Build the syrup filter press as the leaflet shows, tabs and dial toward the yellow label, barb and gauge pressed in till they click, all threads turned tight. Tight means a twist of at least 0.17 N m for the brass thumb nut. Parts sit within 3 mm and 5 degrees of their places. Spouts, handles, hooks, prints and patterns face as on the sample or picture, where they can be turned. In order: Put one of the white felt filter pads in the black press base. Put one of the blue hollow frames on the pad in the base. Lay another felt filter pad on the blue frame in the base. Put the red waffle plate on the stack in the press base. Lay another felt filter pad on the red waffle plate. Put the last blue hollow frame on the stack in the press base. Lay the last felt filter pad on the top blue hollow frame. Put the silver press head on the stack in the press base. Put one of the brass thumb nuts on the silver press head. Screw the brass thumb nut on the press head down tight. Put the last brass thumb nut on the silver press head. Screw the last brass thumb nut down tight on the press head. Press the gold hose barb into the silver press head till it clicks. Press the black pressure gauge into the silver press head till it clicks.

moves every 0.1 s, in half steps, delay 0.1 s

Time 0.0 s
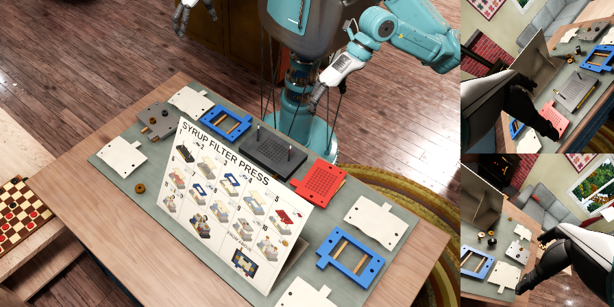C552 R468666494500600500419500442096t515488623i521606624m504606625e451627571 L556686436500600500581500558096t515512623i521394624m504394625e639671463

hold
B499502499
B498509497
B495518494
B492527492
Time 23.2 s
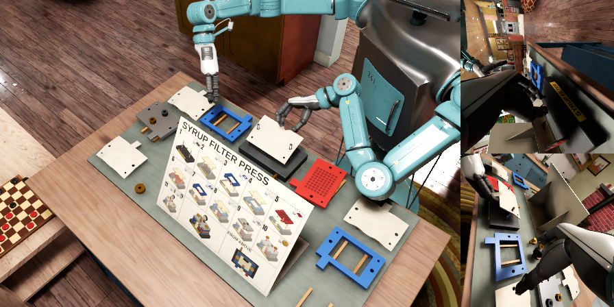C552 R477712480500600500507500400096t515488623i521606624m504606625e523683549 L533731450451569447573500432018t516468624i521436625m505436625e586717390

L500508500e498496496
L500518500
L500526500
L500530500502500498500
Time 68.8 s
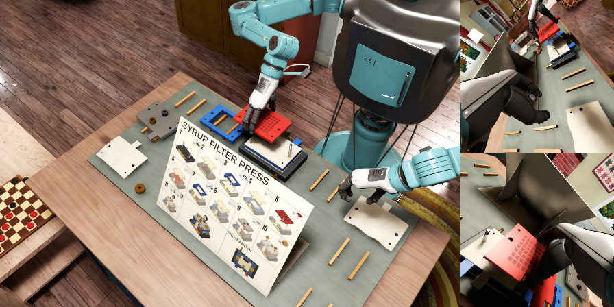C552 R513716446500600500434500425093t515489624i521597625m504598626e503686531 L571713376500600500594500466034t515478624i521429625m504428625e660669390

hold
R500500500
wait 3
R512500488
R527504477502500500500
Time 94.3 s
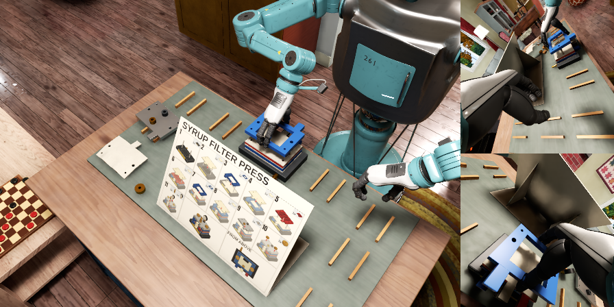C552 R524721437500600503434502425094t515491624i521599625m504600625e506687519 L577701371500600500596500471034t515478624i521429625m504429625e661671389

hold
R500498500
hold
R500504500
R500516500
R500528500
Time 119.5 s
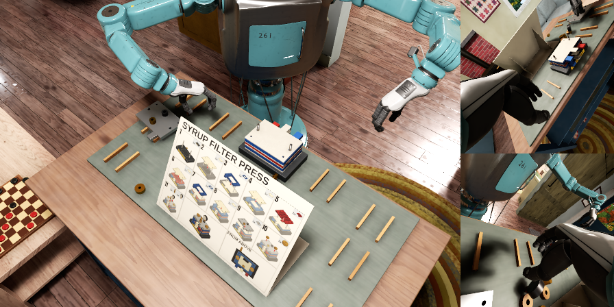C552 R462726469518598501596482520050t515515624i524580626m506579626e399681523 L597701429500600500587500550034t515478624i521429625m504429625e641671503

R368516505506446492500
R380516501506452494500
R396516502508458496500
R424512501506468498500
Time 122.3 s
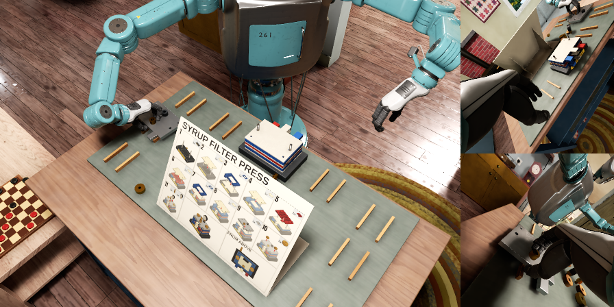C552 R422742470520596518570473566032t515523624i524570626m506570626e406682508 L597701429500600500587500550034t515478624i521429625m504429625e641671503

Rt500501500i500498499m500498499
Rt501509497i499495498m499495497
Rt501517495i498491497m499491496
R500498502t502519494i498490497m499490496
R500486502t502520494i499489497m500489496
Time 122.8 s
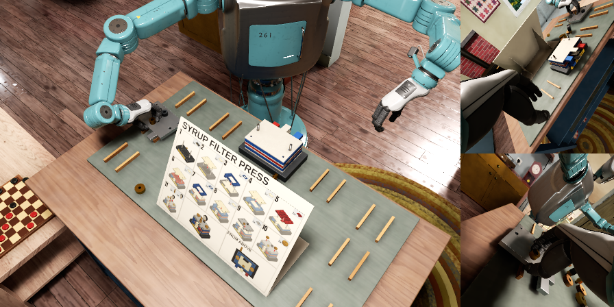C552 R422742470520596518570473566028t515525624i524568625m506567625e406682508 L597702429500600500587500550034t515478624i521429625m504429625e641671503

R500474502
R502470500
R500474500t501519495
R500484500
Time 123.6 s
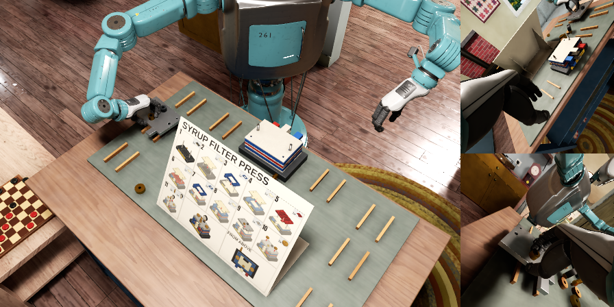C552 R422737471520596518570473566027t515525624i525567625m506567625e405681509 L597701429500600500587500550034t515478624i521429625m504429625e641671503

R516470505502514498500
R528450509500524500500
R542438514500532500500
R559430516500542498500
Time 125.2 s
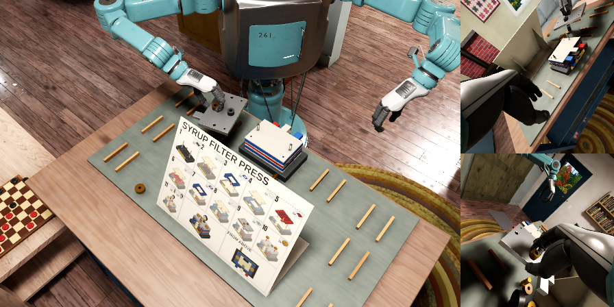C552 R479713458523597489585475454027t516525624i525567625m506567625e398674525 L597702429500600500587500550034t515478624i521429625m504429625e641671503

R563486468496552498500
R561484470496554498500
R561482472496560500500
R559482474498564500500
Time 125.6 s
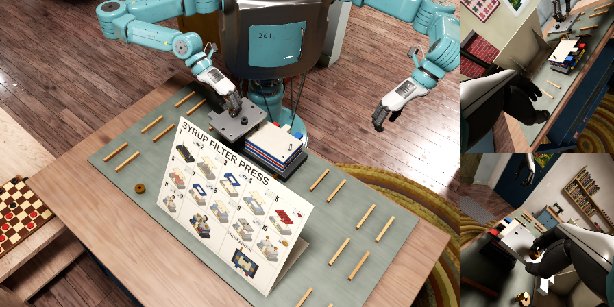C552 R492711452517597481563475426027t516525624i525567625m506567625e403673512 L597701429500600500587500550034t515478624i521429625m504429625e641671503

R559482480498568498500
R555484484496570498500
R552488492496570500500
R548492498498568500500e635486413
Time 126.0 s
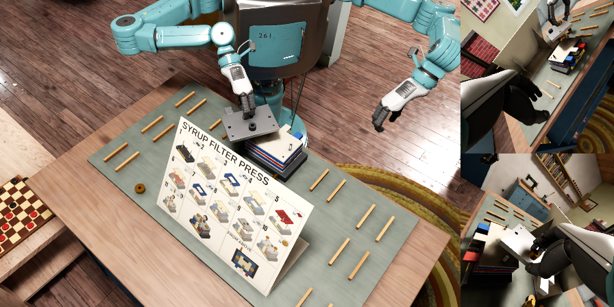C552 R503708447507597476522475406027t516525624i525567625m506567625e421671490 L597702429500600500587500550034t515478624i521429625m504429625e641671503

R546496506498568502500e639472429
R544502512498568502500e642452449
R541510516500566502500e635434469
R535514517500562502500e625422489
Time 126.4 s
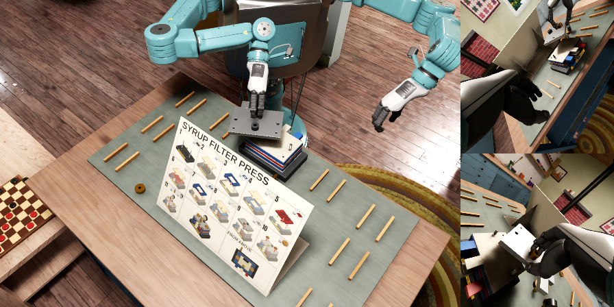C552 R512708448494597475476474406027t516525624i525567625m506567625e449666475 L597702429500600500587500550034t515478624i521429625m504429625e641671503

R527518519498552502500e604438500
R521518517498542500500e584462505
R516516513498528500500e554482504
R510510508500516500500e536486505
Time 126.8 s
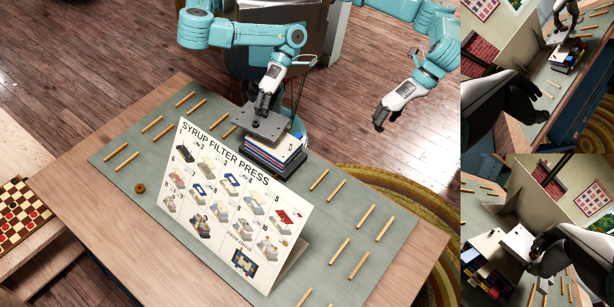C552 R518712452484597479443474422027t516525624i525567625m506567625e470654474 L597702429500600500587500550034t515478624i521429625m504429625e641671503

R506504506500508500500e520486505
Re512488504
Re506488504
R500498500e508484506
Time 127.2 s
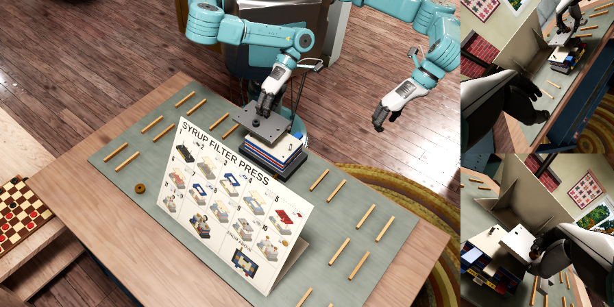C552 R519714453483597481436474427027t516525624i525567625m506567625e475652475 L597702429500600500587500550034t515478624i521429625m504429625e641671503

Re506482506
Re508484506
hold
hold
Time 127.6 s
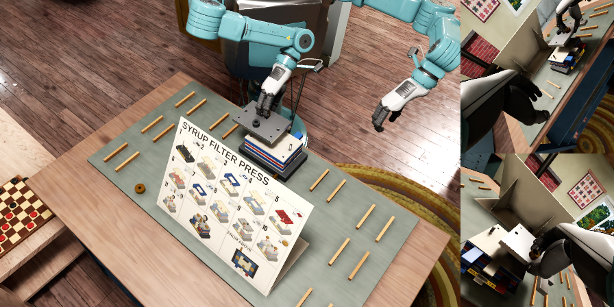C552 R519714453483597481436474427027t516525624i525567625m506567625e476649476 L597702429500600500587500550034t515478624i521429625m504429625e641671503

Rt501520494i497489497m500491496
R500498500498500502500
hold
hold
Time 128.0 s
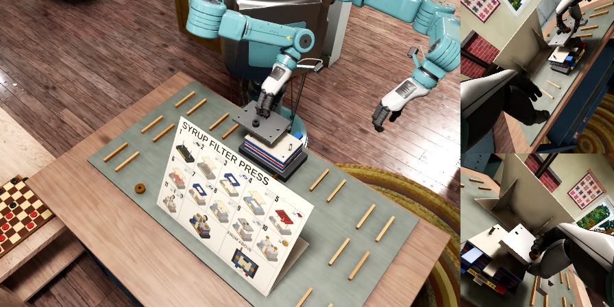C552 R519714453483597480437474427027t515525624i523567625m507567625e477648476 L597702429500600500587500550034t515478624i521429625m504429625e641671503

R514500491e518490505
R529502477500500502500e534490507
R539502467500498504500
R539504465500498504500
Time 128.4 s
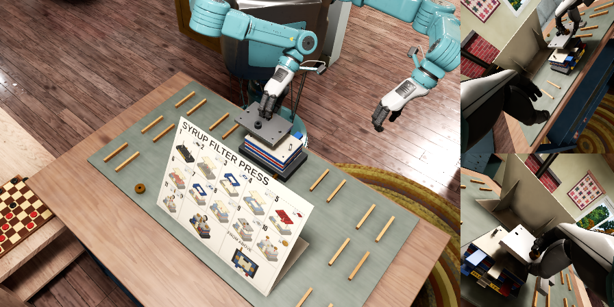C552 R522715451482596480437473427027t515525624i523567625m507567625e480647477 L597701429500600500587500550034t515478624i521429625m504429625e641671503

R531510473
R519514485e516526495
R508512494e506528492
R502508498e502520494
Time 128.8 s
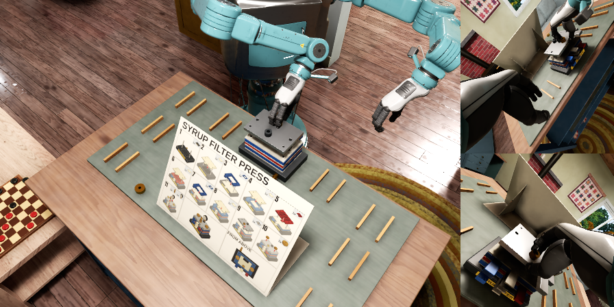C552 R528717445480596481438473427027t515525624i523567625m507567625e486651477 L597702429500600500587500550034t515478624i521429625m504429625e641671503

R500506500498500502500e498514496
R500504502e502508498
R500502502e502502500
Re500500500
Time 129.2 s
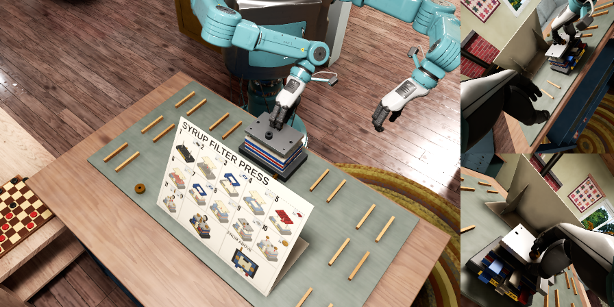C552 R528719445480596480438472427027t515525624i523567625m507567625e486655476 L597701429500600500587500550034t515478624i521429625m504429625e641671503

hold
hold
hold
R500508500t500520495m500491497
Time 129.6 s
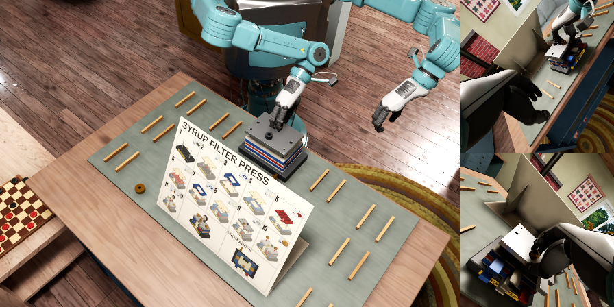C552 R528719445480596480438472427027t515525624i523567625m507567625e486655476 L597702429500600500587500550034t515478624i521429625m504429625e641671503

R500518500
R500522500e498526494
R500518500e498528494
R500512502e496518496
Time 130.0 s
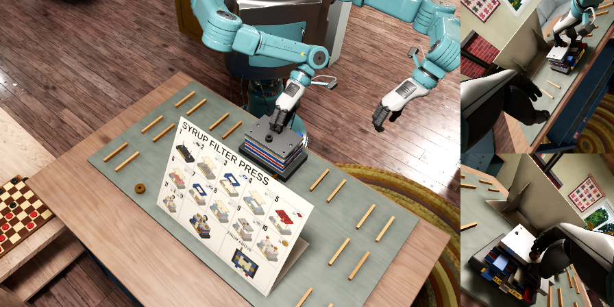C552 R528723445480596480438472427027t515524624i523567625m507566625e486658475 L597701429500600500587500550034t515478624i521429625m504429625e641671503

R500514502502500500500t501516496i500493498m500494498
R500514500t500506499i500498500m500498500
Rt500499500i500501500m500501500
Ri499501500m500501500
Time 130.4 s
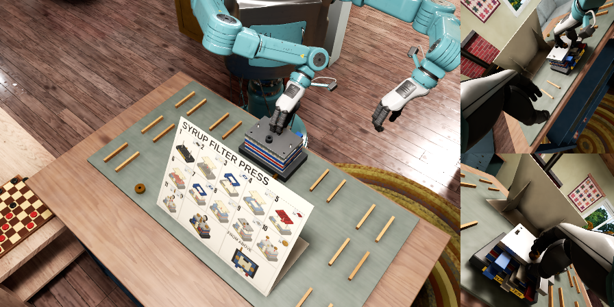C552 R529725445480596480438472427029t515524624i524568626m507567626e486660474 L597702429500600500587500550034t515478624i521429625m504429625e641671503

Rt500498500i499501500m500501500
Rt500497500i500502500m500502500
Rt500494500i500505500m500507500
Rt500491500i500509499m500510499
Rt500490500i500506500m500507500
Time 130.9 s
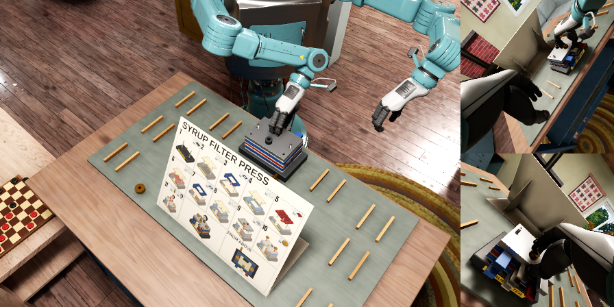C552 R528725445480596481438472427034t515522624i523571625m507571626e486661474 L597701429500600500587500550034t515478624i521429625m504429625e641671503

Rt500490500
hold
Rt500494501i501500500
hold
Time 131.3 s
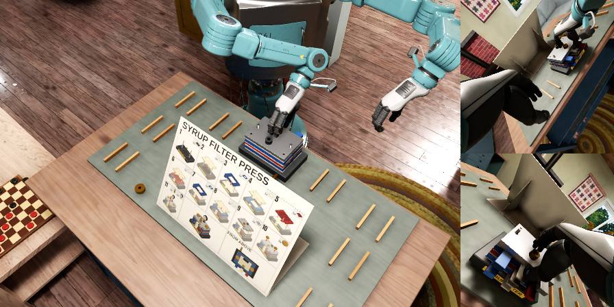C552 R528725445480596481438472427048t515514624i523577625m507578626e486661474 L597702429500600500587500550034t515478624i521429625m504429625e641671503

hold
Rt501498500
Rt501499500
R500492500t501500500
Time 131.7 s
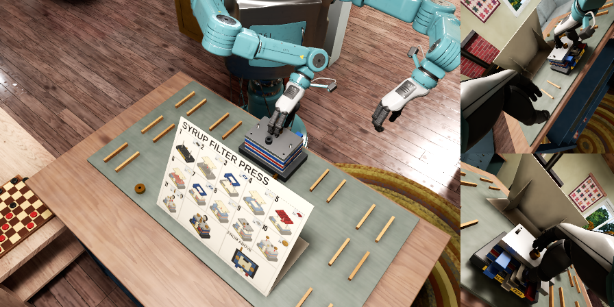C552 R528725445480596481438472427050t515512625i524577625m507578626e486661474 L597701429500600500587500550034t515478624i521429625m504429625e641671503

R500474500e500472506
R492456498500496500500m499499500e488448510
R476444497500492498500t500507499i499497499m499496499e467430513
R446446496502486496500t499503500i500499500m500499500e430436507
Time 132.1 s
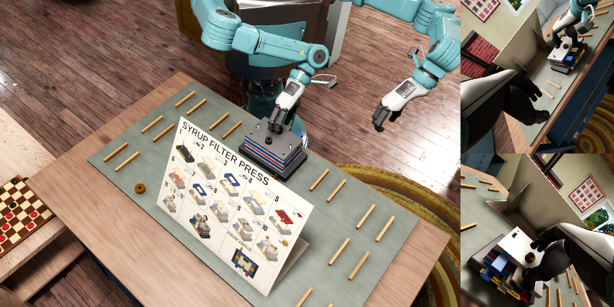C552 R528720445480596480439472426050t516512625i524577625m507578626e485655475 L597701429500600500587500550034t515478624i521429625m504429625e641671503

R412458497506478496500t500505500i500498500m500498500e382448510
R386476502508472496500t500501500i500501500m500501500e349464516
R372488509508468494500i500501500
R369498515508466494500
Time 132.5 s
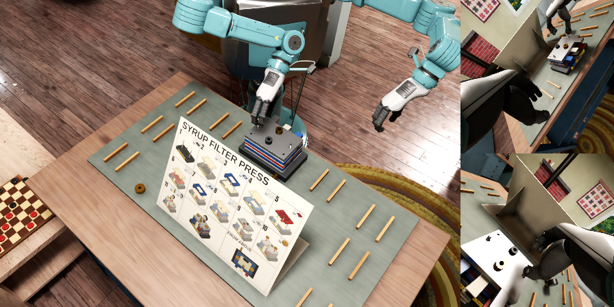C552 R512711444486597481449476417043t515517624i524575625m506576625e464644478 L597701429500600500587500550034t515478624i521429625m504429625e641671503

R367500517508466496500
R367502517510468496500
R367506515510468496500
R368508509510468498500
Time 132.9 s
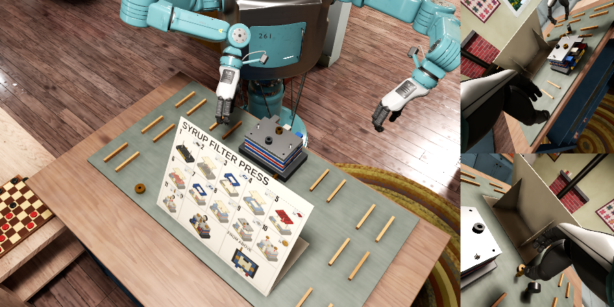C552 R485711448494599484471483406044t515517624i524576625m506576625e426648492 L597701429500600500587500550034t515478624i521429625m504429625e641671503

R368510499508470498500
R370514485508470498500
R373522469510470498500
R382528451508472500500
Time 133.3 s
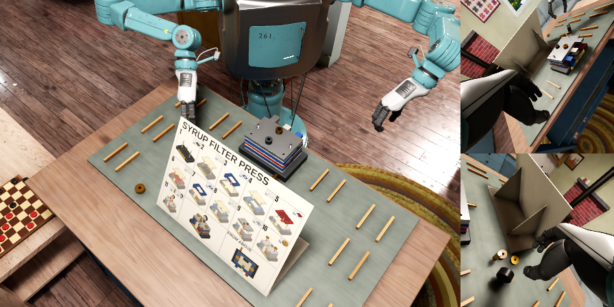C552 R458713448499599490492490401044t515517624i524576625m506577625e400664519 L597701429500600500587500550034t515478624i521429625m504429625e641671503

R392534432506474500500
R407540418506476502500
R421546407506478502500
R434552403506480502500
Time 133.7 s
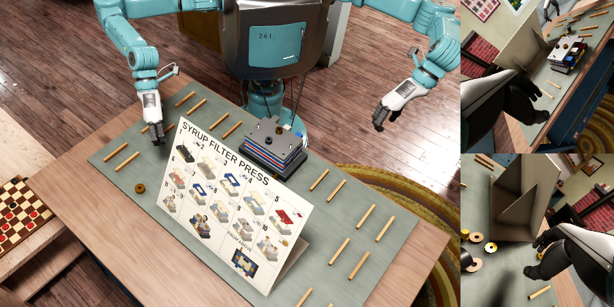C552 R436720435501600496511495401044t515517624i524576625m506577625e398670525 L597701429500600500587500550034t515478624i521429625m504429625e641671503

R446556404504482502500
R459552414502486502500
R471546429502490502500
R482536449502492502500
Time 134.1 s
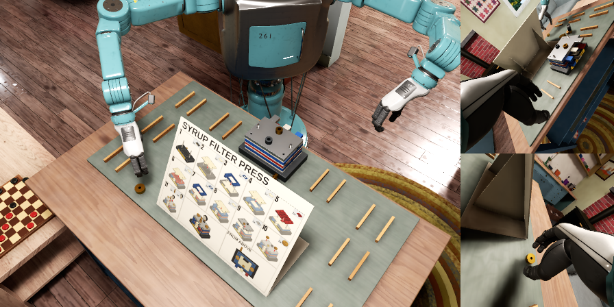C552 R424731416501600499523499403044t515517624i524576625m506577625e405668509 L597702429500600500587500550034t515478624i521429625m504429625e641671503

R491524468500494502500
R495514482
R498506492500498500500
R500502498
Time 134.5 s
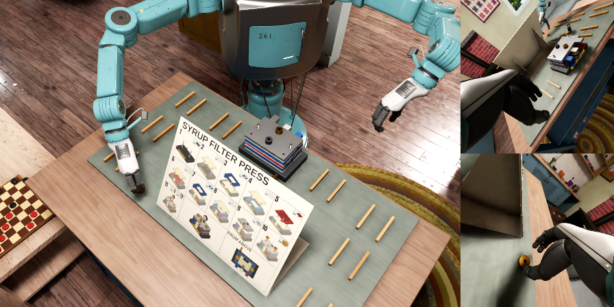C552 R421736408500600500527500404044t515517624i524576625m506577625e411671500 L597701429500600500587500550034t515478624i521429625m504429625e641671503

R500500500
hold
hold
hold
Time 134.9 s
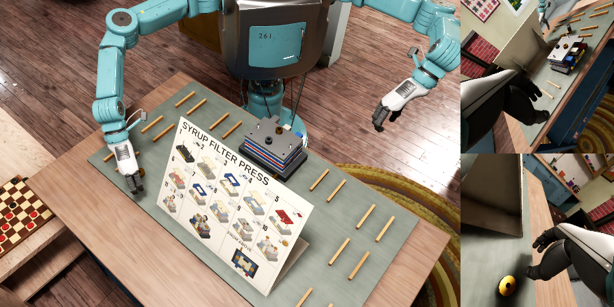C552 R421736408500600500528500404044t515517624i524576625m506577625e411672500 L597701429500600500587500550034t515478624i521429625m504429625e641671503

hold
R499500514
R499500528
R499500530
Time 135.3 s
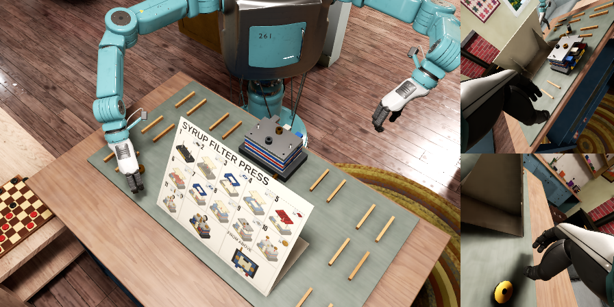C552 R421737409500600500528500404044t515517624i524576625m506577625e411671501 L597702429500600500587500550034t515478624i521429625m504429625e641671503

R501500522
R502500512e494494512
R500500506e498494506
Re500496502
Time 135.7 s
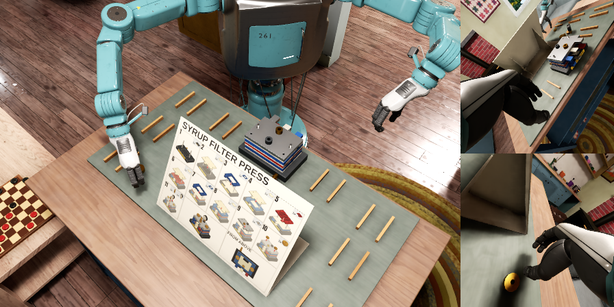C552 R421736413500600500528500404044t515517624i524576625m506577625e407671505 L597701429500600500587500550034t515478624i521429625m504429625e641671503

hold
hold
hold
hold
R500500500
